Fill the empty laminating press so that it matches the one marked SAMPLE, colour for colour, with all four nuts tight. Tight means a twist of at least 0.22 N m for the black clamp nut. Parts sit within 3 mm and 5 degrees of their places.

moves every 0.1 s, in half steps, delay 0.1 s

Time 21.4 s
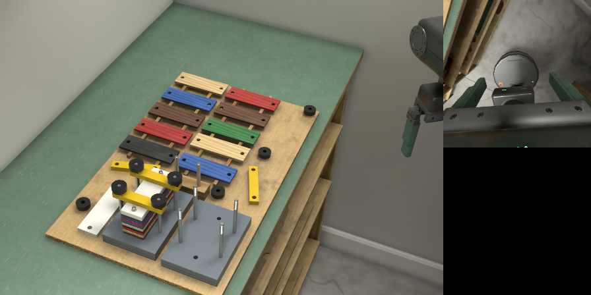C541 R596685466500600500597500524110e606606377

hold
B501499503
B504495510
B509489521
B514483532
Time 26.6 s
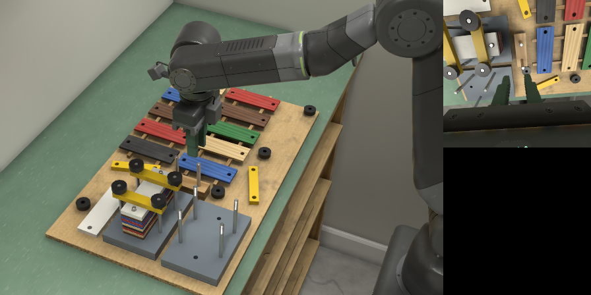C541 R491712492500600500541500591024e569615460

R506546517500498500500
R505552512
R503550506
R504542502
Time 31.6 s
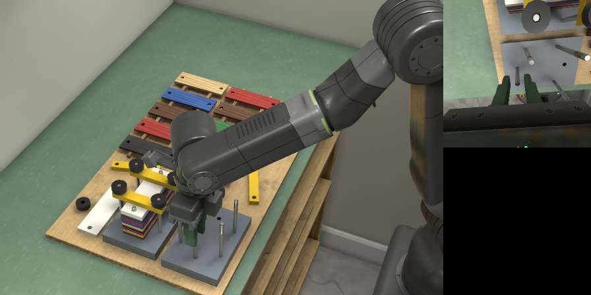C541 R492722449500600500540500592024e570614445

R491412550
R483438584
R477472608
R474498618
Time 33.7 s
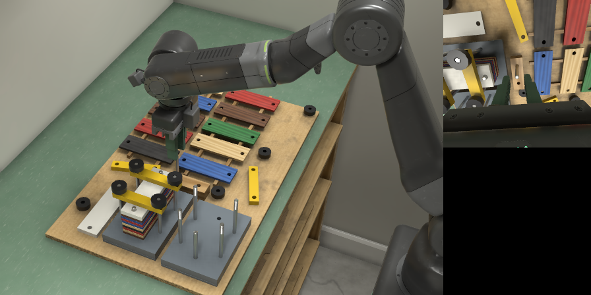C541 R480724500500600500540500592024e554623465

R503538499
R502526501
R502514501500500500476
R503504499
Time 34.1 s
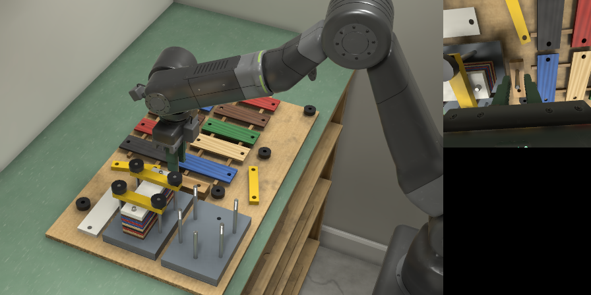C541 R480731500500600500540500592024e552625466

hold
hold
hold
hold
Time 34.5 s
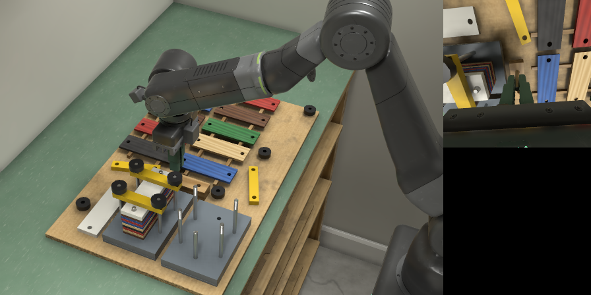C541 R480732500500600500540500592007e552625466

R502496501
R502484501
R503468499
R503452499
R505448496
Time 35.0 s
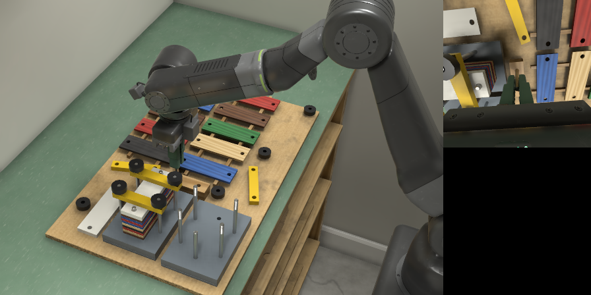C541 R480729500500600500540500592007e553624466

R517460482
R534478459
R555492434
R570500418
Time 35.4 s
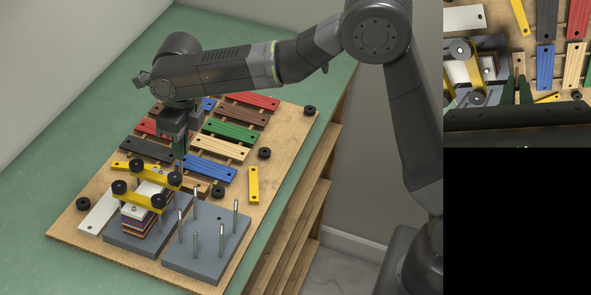C541 R484721496500600500540500592007e559620463

R576504412
R571508416
R554514436
R535516462
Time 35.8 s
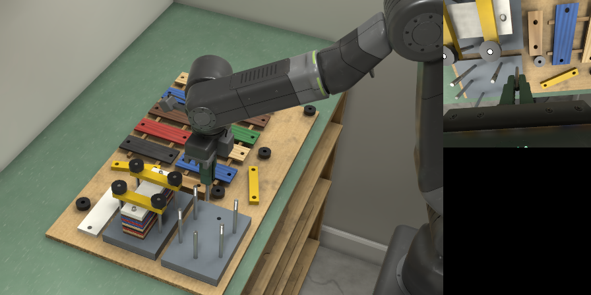C541 R498722478500600501540499592007e573613455

R516510484
hold
hold
hold
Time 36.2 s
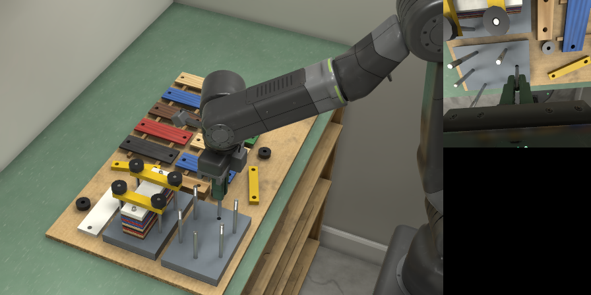C541 R503724473500600500540500592007e575612453

R502508501
R502516501
R501520498
R503518499
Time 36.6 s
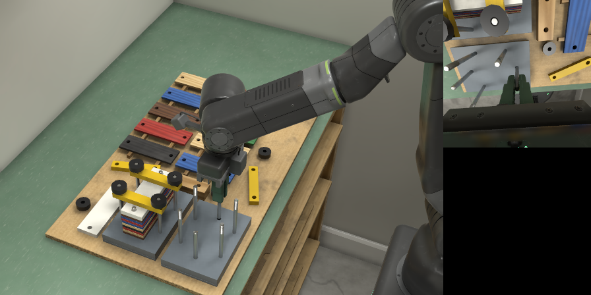C541 R503727473500600500540500592007e574613453

R502518501
R502516501500500500517
R502510501
hold
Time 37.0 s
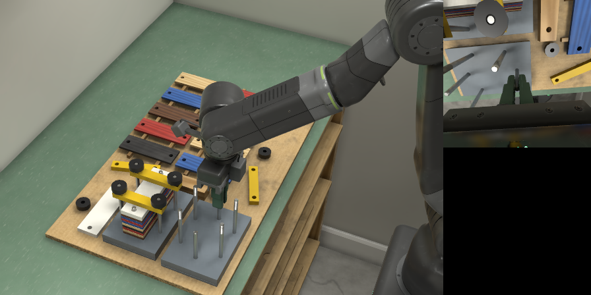C541 R503730473501600500540500592007e571613453

hold
hold
hold
hold
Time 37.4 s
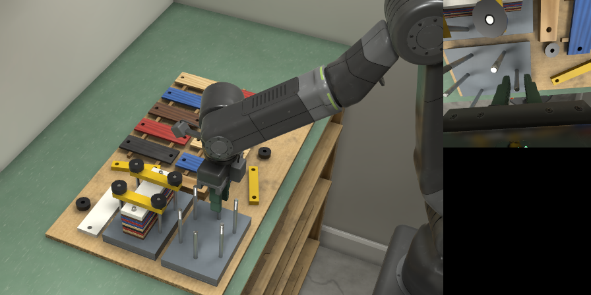C541 R503731473501600500540500592024e571613453

hold
R501478498
R500452500
R500418504
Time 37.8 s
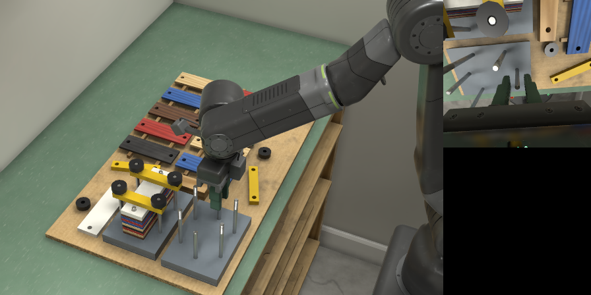C541 R502728473500600500540500592024e572613453

R498402517500500500532
R486436559
R471488603
R460524626
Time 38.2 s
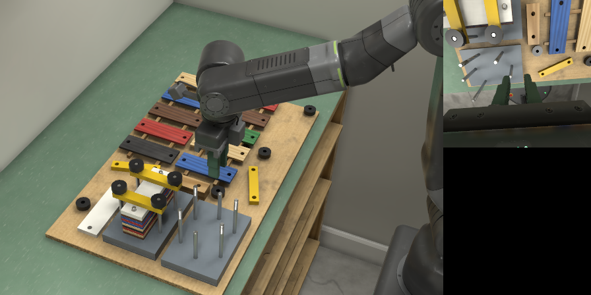C541 R500713481500600500540500592024e579611455

R461532629
R464534627
R463534626
R463534626
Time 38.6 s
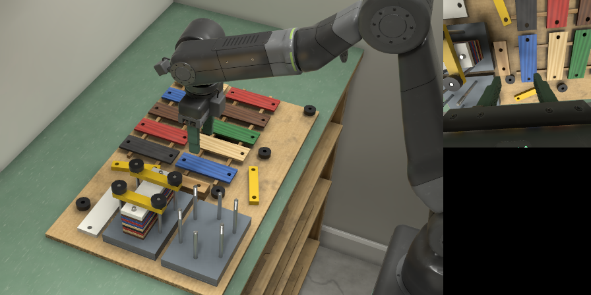C541 R492719508501600500540500592056e565617466

R463534626
R463532626
R463534626
R465536622
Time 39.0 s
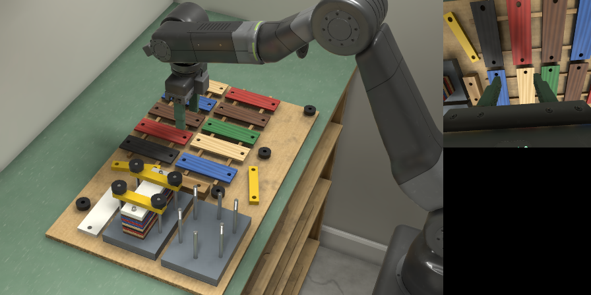C541 R483726535501600500540500592056e552629481

R468538612
R475538582
R487534548
R495518518
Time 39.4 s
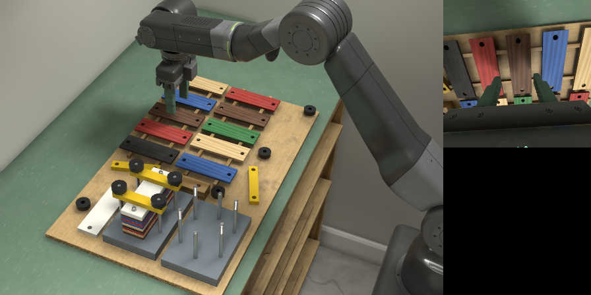C541 R477735556501600500540500592056e541646496

R500504504
hold
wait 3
R499498497
hold
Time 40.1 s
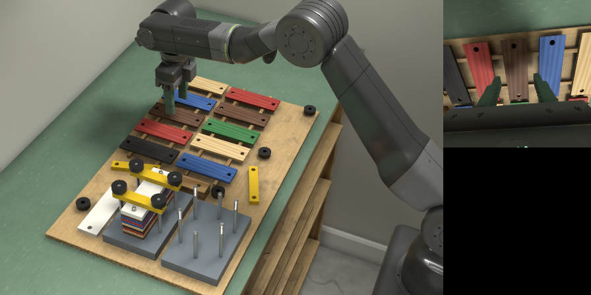C541 R477736557500600500540500592056e540646497

hold
hold
R502512496
R504526497
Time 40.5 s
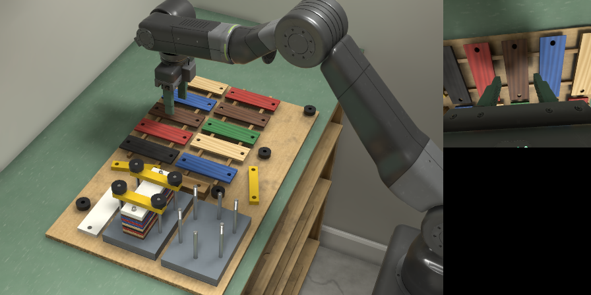C541 R477737557500600500540500592056e540647497

R503534499
R503532499
R501522498
R501512498499500502477
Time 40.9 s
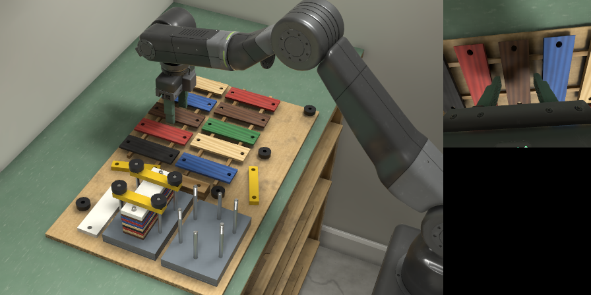C541 R477743557501600500540500592056e539648498

hold
hold
hold
hold
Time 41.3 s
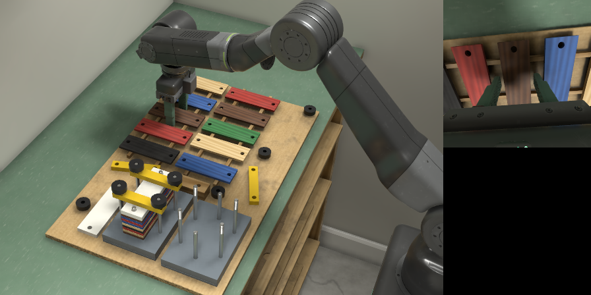C541 R477744557500600500540500592050e539649498

hold
R501494498
R502480496
R503458490500496500500
